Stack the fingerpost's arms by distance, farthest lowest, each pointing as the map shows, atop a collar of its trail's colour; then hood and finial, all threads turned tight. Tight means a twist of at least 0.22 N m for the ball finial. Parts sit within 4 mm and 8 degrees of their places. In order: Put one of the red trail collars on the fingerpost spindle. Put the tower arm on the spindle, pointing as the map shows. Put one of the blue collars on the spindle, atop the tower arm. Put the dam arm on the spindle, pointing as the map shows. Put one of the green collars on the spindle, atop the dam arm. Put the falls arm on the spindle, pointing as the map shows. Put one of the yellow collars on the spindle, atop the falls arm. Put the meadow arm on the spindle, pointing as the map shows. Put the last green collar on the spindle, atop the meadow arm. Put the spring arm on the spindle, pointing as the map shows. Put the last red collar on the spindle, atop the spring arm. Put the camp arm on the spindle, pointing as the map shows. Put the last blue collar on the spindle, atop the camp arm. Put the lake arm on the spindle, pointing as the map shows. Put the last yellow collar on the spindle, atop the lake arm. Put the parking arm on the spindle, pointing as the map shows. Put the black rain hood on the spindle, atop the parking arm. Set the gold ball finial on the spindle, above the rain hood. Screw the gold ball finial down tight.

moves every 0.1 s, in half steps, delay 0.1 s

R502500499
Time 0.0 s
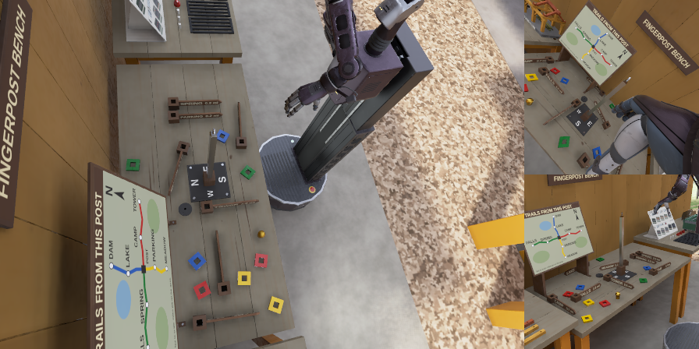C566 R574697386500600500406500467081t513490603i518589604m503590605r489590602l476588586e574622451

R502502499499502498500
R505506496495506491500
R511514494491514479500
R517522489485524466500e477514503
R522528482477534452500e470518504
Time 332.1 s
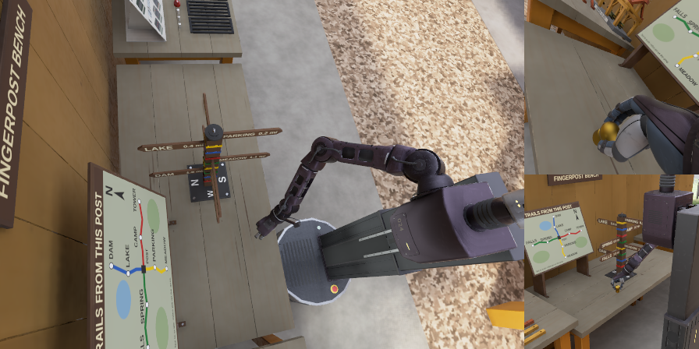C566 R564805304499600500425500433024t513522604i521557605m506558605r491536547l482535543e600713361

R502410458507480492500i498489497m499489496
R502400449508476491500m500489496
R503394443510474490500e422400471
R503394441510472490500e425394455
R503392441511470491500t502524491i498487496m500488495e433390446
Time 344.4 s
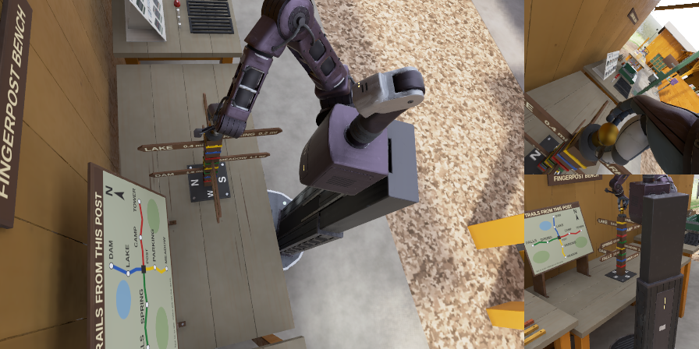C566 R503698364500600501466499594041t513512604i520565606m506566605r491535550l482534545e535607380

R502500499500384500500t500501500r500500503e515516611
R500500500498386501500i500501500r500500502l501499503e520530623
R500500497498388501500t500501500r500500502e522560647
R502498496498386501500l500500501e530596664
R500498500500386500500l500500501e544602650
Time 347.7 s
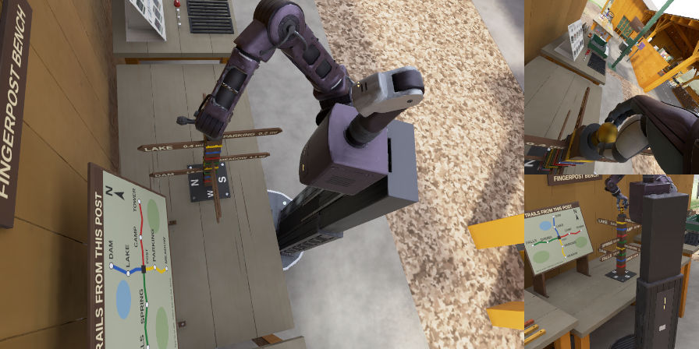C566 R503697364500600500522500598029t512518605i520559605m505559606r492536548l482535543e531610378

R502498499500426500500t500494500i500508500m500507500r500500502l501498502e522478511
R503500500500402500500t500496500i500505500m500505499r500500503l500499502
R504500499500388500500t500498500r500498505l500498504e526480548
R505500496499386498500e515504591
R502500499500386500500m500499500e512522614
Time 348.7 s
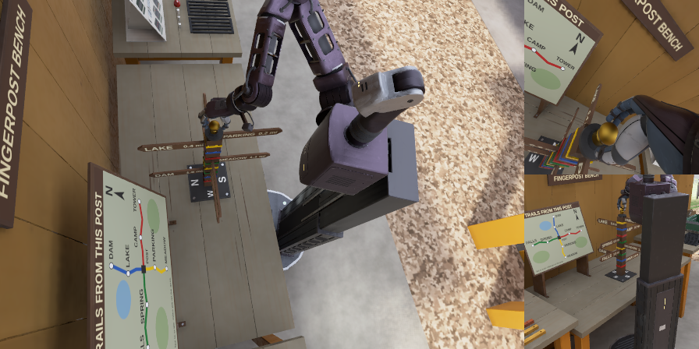C566 R503697364501600500400501499040t512513605i520565606m505565605r492534555l482533548e541617418

R499500498500408500500i500494500e543548566
R498498494498434501500t500505500i500494500m500496500e527544545
R499500496498480501500t500505500i499499500m500496500e507538525
R499500498500528500500t500503500i499497500m500499500
R502500499502572499500t502518495i499490497m500492497r500500499l500500499
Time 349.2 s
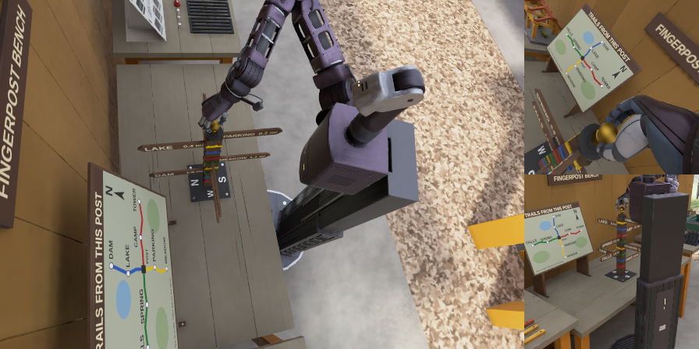C566 R503697364500600500414500449030t512518605i520561606m505561605r492534555l482533550e549631435

R502498496500600500500t503531488i498481494m500485494r500500497l500500498e447476445
R501498494501612502500t505537482i497477492m499481492l501500498e440448410
R501496494501614502500t506537482i497478492l501500498e449412374
R499496496503616500500i497478492m499481492r500500498l501501498e468394343
R499496498501616502500t506531486i498481494m501485494r500500498e484406341
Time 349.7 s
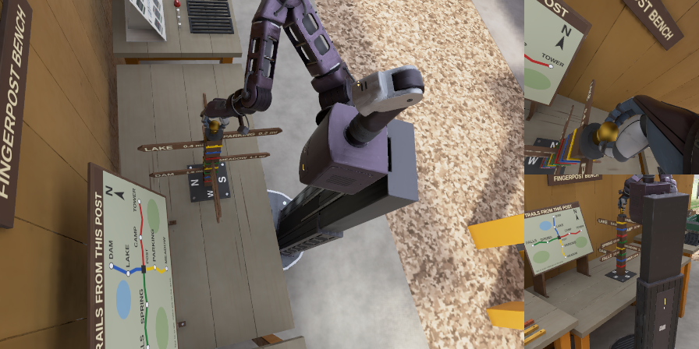C566 R503698364501600499406501534024t511522604i521558605m504558604r492534553l483533548e537622417

R500496500501616502500t505524491i497485496m501489496r500500498l500500498e487446369
R500496500501618502500t504516495i498489497m501492498r500500498l500500498e489470385
R500496500502618499500t504512497i498492498m500495499r500500498e494482397
R499496498500614500500t502509498i499494499m500497499e493492415
R500496497500596500500t501504500i499498500m500499500r500500501
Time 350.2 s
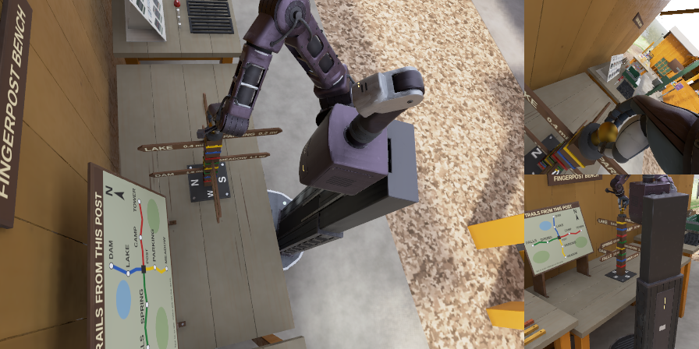C566 R503698364500600500480500598026t512520604i521558605m505558605r492534550l482534545e534608384

R500496497500568500500t500501500i500501500m500501500l500500501
R500496500500518500500t500498500i500503500m500502500
R502498499500470500500t500496499i500505499m500504499
R502498499501428502500t502493500i500507500m500508500r500500502l500500501e523478510
R503498497500402500500i499504500m501506500r500500503l500499503
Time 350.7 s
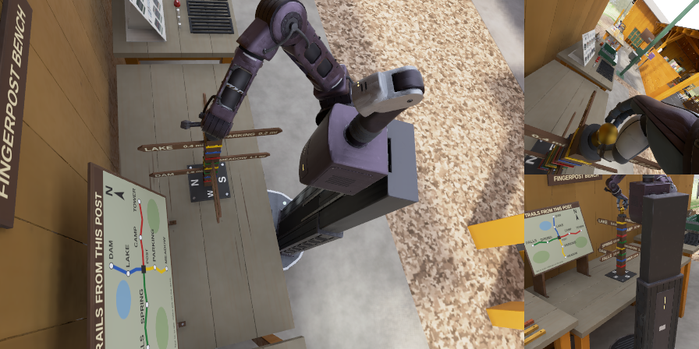C566 R503697364500600500503500600033t511516604i521562605m505562605r492534551l482534546e532609379

R504498499500388500500t501497500m501502500l500499503e528480550
R504500499499384498500r500500503l500499503e515502591
R500500500500384500500t500501500m500499500e512520614
R499500498498386501500e517534625
R500500497498386501500e522562647
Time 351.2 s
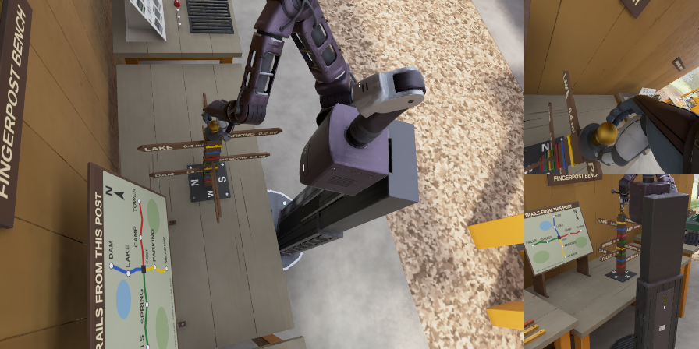C566 R503697364500600500418500557041t512512604i520565606m505566605r492533555l482532549e537607395

R502500496500386500500e530590658
R500500500500386500500e544600647
R498500501500388500500t500505500i500495500m500496500e552590618
R499498498498406501500m500495500
R499500496498432501500i500495500e528542544
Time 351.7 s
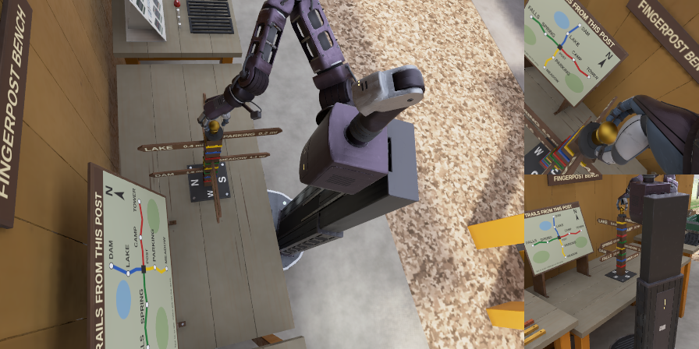C566 R503697365501600501407501462036t513515604i520563606m505564605r492533555l482532550e546627430

R498498494498480501500t500504500i500499500m500495500
R499500496500528500500t500504500m500501500
R502500499502572499500t500505499i500496499m500498499
R500500497500598500500t502523493i499487497m500489496r500501499l501501499e449472444
R501498494501612502500t505537483i498478493m499481492r500500497l501500498e438446408
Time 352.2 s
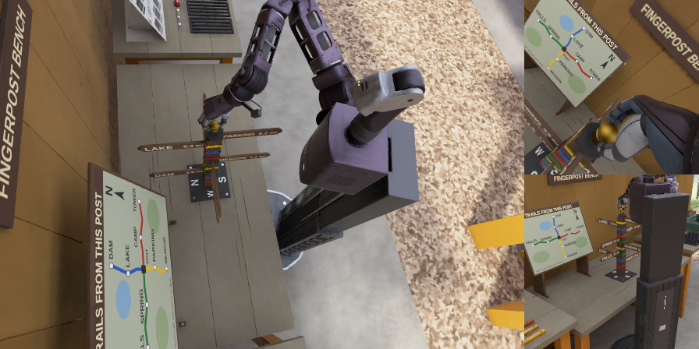C566 R503698364501600500403501475029t512519604i520561605m505561605r492533555l482532550e546631433

R501498494501616502500t506541478i497476491m499479491e446414374
R499496496501616502500t507541478i496476491m499478491r500500498l500500498e466396344
R499496498501618502500t508538481i496478492m500480492r500500498l500500498e482408342
R500496500503618500500t508533485i497481494m500483494r500500498e489442362
R500496500502616499500t506526490i500485496m499487495r500500498l501501498e490470387
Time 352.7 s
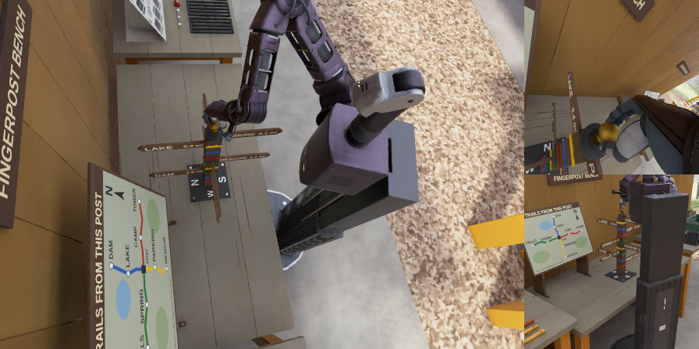C566 R503698364500600500428500569025t510521604i519558605m506559605r492534552l482533547e535612401

R500496500500614500500t505518494i499489497m499491497r500500498e493484403
R500496500501614502500t504512497i499492498m499494498r499500498l500501498e491494419
R500496500501596502500t503509498i498494499m500496499r499500498l500500498
R499496498500572500500t503507499i499496499m500498499r500501498
R502496499500540500500t502506499i499496499r500501499l500501499
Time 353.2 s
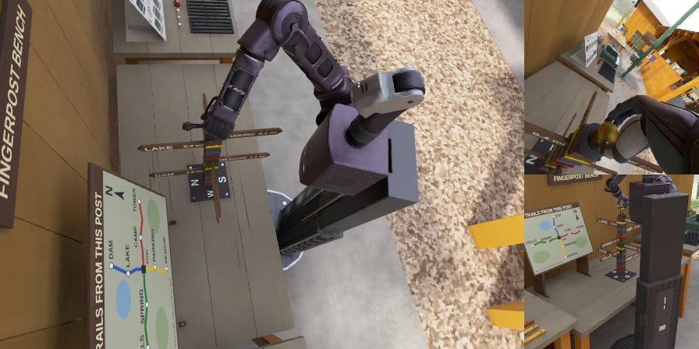C566 R503698364500600500512500599027t512519604i520559605m505559605r492534549l482534544e532609379

R502496499500516500500t503509498i499495499m500497499r500502500l500501500
Rt504517496i499492498m500494498l500501501
Rt504526491i498487496m500489496
Rt505531488i498484495m500486495
Rr500501499l500500499
Rt504524492i498487496m500489496
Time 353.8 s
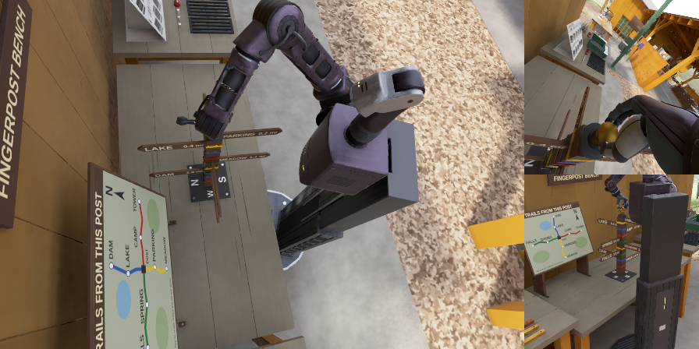C566 R503698364500600500524500597025t512520604i520558605m505558605r492536548l482535543e531610378

Rt501509498i499495499m500496499r500500499l500500499
R500494500500498500500t500499500i500501500m500501500r500499501l500500501
R502494499500480500500t500497500i500503500m500503500
R502498499500456500500t500496500i500505500m500505500e517484502
R502500499500424500500t501495500i500507500m500506500r500499502l500500501
R502500499500402500500t500495500i500505500r500498503l500500502
R503498497500388500500t500498500i500502500m500502500r500498503l501498504e524480552
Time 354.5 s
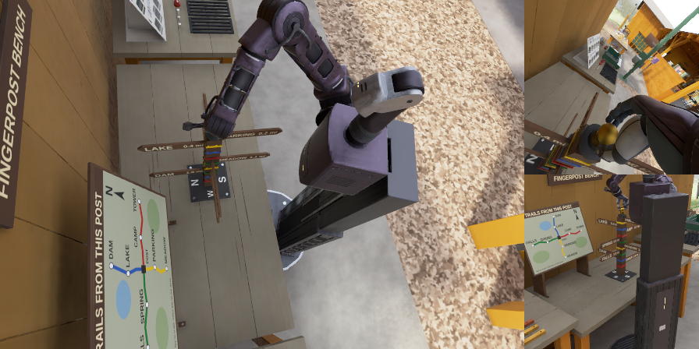C566 R503697364500600500494500600036t512515604i520563605m505563605r492535549l482535544e534608379

R504500499500388500500r500498503l500499503e513502590
R502500499500386500500r500500502e512520614
R499500498498386501500r500500502l500500501e520532626
R500500497498386501500r500501503l501499502e523562646
R502500496500384500500e532590660
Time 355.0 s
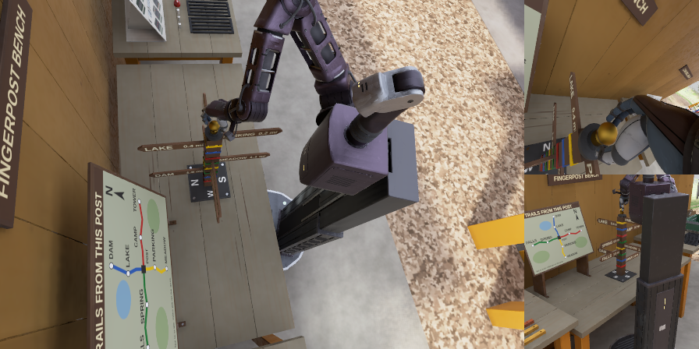C566 R503697364500600500413500549040t512513604i520566605m505565605r492533553l482534548e538609401

R500500500500386500500r500501501l500500501e544598647
R498500501500390500500t500505500i500495500m500495500
R499498498498406501500e545546569
R499498496498432501500i500495500m500495500e528540544
R499500496500480500500t500504500i500499500m500495500e507536525
